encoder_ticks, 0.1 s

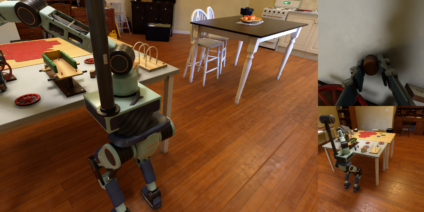R joints -49 57 -17 55 16 70 -15, 522 435 848, 0 0 -100, -75 66 0, 30. Torso joints 271. Base. Camera -664 394 1320, 63 -56 -54, -65 -76 3
1486,2695,1849,2672,2225,2848,1883,30,271,0,0,2048

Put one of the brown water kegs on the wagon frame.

1486,2695,1849,2672,2225,2848,1883,19,271,0,0,2048
